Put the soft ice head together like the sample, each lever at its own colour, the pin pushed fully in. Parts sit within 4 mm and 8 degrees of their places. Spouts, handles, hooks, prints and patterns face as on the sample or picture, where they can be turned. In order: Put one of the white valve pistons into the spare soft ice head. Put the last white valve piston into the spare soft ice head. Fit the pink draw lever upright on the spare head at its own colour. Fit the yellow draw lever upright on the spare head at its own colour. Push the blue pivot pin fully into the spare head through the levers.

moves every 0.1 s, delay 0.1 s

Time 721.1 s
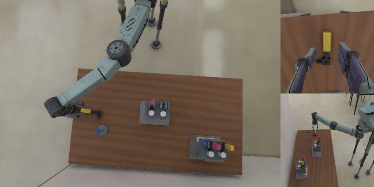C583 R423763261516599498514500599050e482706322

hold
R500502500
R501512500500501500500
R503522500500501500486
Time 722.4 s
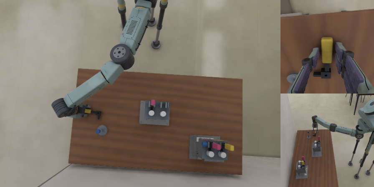C583 R425777261516599497515500599036e485712320

hold
hold
hold
hold
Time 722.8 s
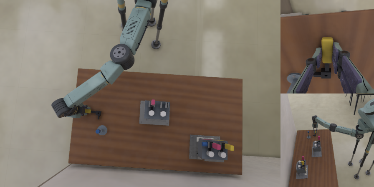C583 R425777261516599497515500599023e485712320

hold
hold
hold
hold
R500490500
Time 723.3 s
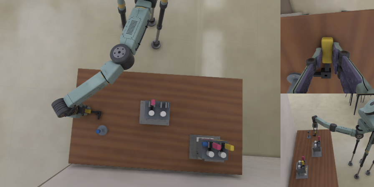C583 R425777261516599497515500599022e485712320

R501481501
R508479502500500501500
R517480504500499502500
R530480507500498505500
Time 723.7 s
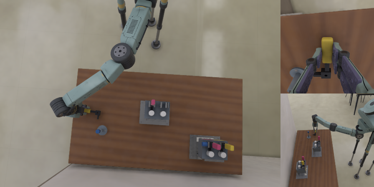C583 R427770261515599497515501599022e491706319

R539477511500497509500
R542477515500497514500e579477502
R544477517500497516500
R544477518501497517500
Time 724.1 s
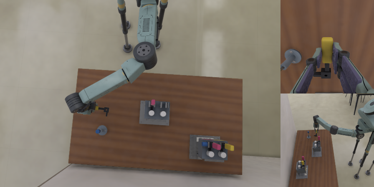C583 R444761267499600496511504599022e525697319

R544477518501497518500
R544479519500497518500
R544479519501497518500
R544479519501498518500
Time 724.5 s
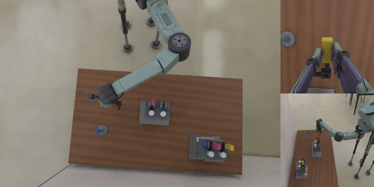C583 R463751275473596495505507600022e558697330

R545480519501498519500
R546480518501498520500
R547480517501498521500
R547480514501499521500
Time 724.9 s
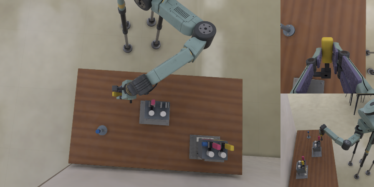C583 R483742282447585494499506600022e584709349

R548480511501499522500
R549481508501500523500
R550480505501500524500
R550481501501500524500
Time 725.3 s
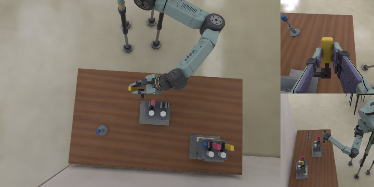C583 R504733287422563494496504600022e596728365

R550481498501500524500
R548481494501500525500
R549482491501500525500e496528504
R540486490500500518500
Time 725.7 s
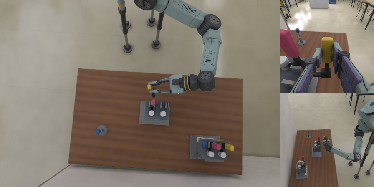C583 R526725285405530495495501600022e596744371

R531489489500500511500
R518494491500500506500
R507498495
hold
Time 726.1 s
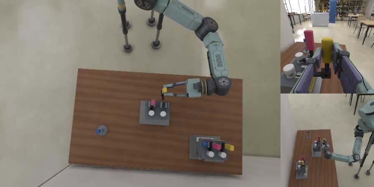C583 R537721282401516495495500600022e595745368

hold
hold
R499501494
R499501488
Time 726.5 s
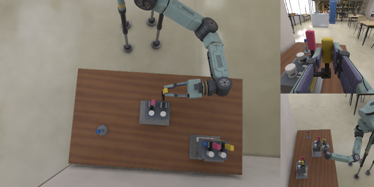C583 R538721281401516495495500600022e595745368

R501500485
R503500486
R502500487
R500500486500500499500
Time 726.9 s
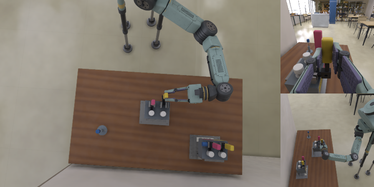C583 R538721274401516495495500600022e592742362

R500500485500504499500
R500501485500507500500
R500501486500508500500
R499500489500506500500
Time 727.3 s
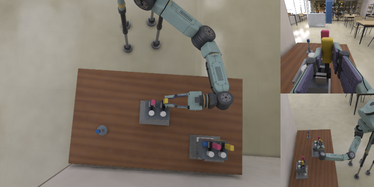C583 R538721269401516503503499600022e588739354

R499500494500503499500
R500501497
R500501499500500500500
hold
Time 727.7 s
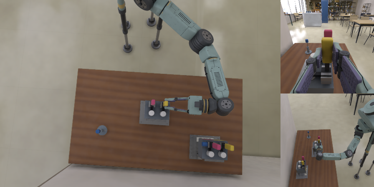C583 R538721266402517507507499600022e584735348

hold
hold
R500501500500500500512
hold
R500500500
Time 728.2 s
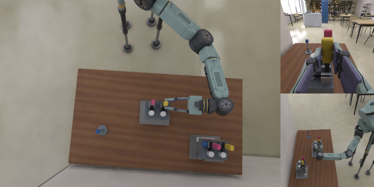C583 R538722266402516507507500600025e584736348

hold
hold
hold
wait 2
R509496500
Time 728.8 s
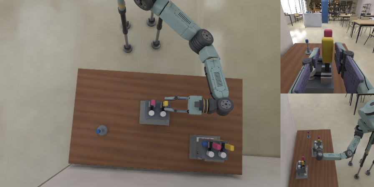C583 R538721266402516507507500600035e584736348

R516491500
R511487500
R499485501501500499513
R481478502502497497500
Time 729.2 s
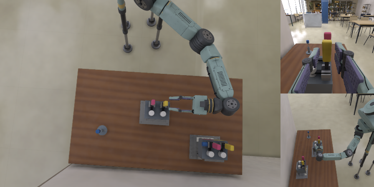C583 R541716266402517507507499600035e583731347

R466472503503494495500
R457474501503492494500e510487512
R451479496503490493500e507484508
R449487492503490493500e503484503
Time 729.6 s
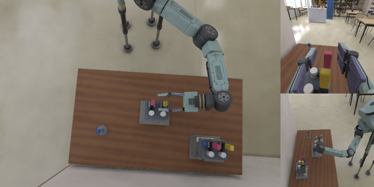C583 R523705266403526497495495600048e587726351

R448494488503490493500e499482499
R447502484503489493500
R449508482502489493500
R450514481501489493500
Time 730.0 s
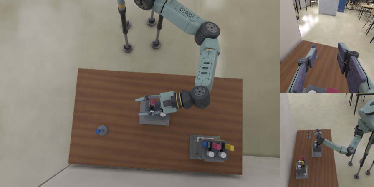C583 R501705261408537484480492598048e585718349

R452519479501488492500
R454524478501488492500
R456527479501488493500
R458531479501487492500
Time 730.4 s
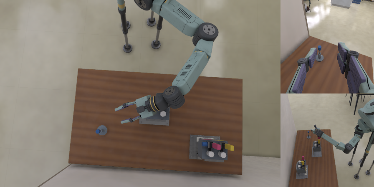C583 R480715252417547470463494593048e579710343

R461533480500488492500
R462535480500488492500
R466536480500487492500
R470534483499489493500e468467487
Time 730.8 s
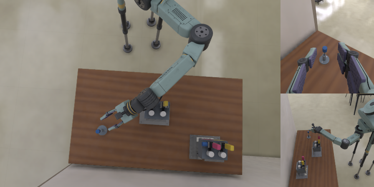C583 R465728244428556458448498586048e572702338

R477530486499492495500e472481487
R484523489500495497500e482498488
R490516492500498498500e489506490
R496509496
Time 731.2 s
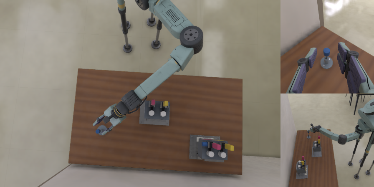C583 R456739239437560451440502580048e560695332

hold
hold
R495508496499499500500
R490516491499499500486
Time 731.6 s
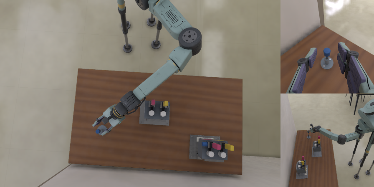C583 R455742238437560450440503580048e558696330

R488519490
R490517492
R492514494
R495508496
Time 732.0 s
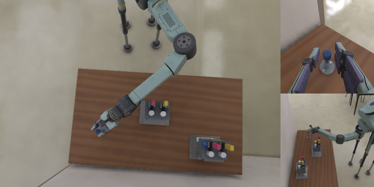C583 R450749234437560450440503580034e553700326

R498504498
hold
hold
R500500500500500500466
hold
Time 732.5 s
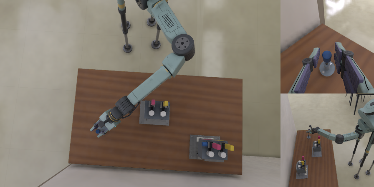C583 R449750234437560450439503579034e553700326

hold
hold
hold
hold
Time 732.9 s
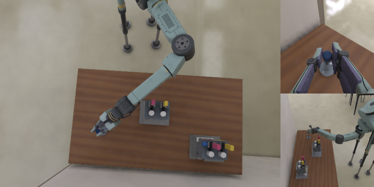C583 R449750234437560450439503579020e553700326

hold
hold
hold
hold
R500491500
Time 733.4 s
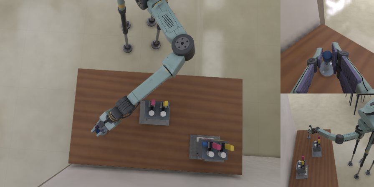C583 R449750234437560450439503579020e553700326

R500479500
R500466500
R501459501500500499500
R505467507500500496500
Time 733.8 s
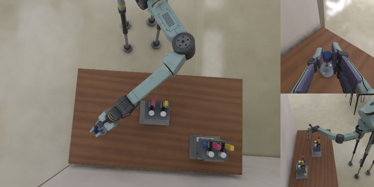C583 R449740234438560450439503579020e552695328

R510482514499500492500e505482510
R514492520499501482500e503484509
R517500524499502473500e497487505
R518503525499503470500e493491501
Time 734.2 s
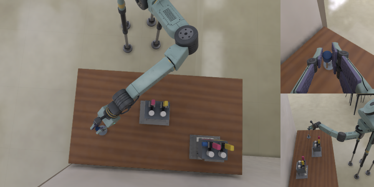C583 R454732241450570449442517580020e553688331

R519505525501503469500e490496497
R519506523503504469500e486501492
R519507523504505469500e483506488
R519507522506504470500e479509486
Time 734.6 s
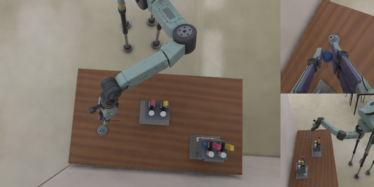C583 R463734251484586452460539583020e548688329

R518507521508504470500e476512485
R518506521509505469500e472508486
R517506521511505470500e471497492
R517505520513505471500
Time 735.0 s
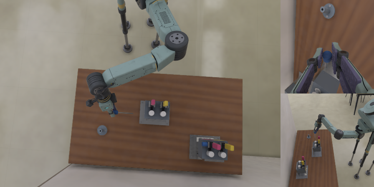C583 R472737260521590461485542590020e538690324

R517505519514504472500e468487497
R516504517513503476500e472489498
R514504515512502480500
R511504510508501488500
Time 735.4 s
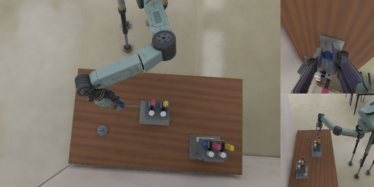C583 R478738267550583474503529596020e529686324

R506503504503500496500
R503501502501500499500
hold
hold
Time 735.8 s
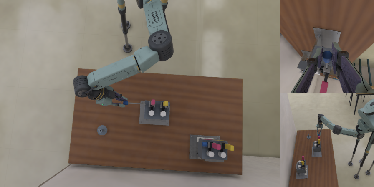C583 R482740270559578479507521597020e526686323

hold
R505500499
R510500499
R511500499
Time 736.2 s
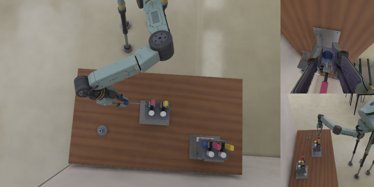C583 R483740270559578479507521597020e527686323

R510500499
R512501499
R514501499
R514501499
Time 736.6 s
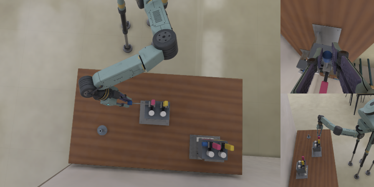C583 R488740269559578479507521597020e532685325

R510500499
R506500499
hold
hold
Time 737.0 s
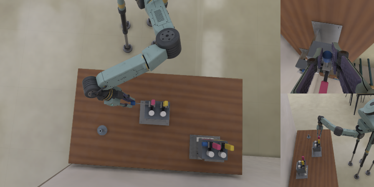C583 R491740269559578479507521597020e534685325

hold
R507501499
R514500499
R517500499
R518500499
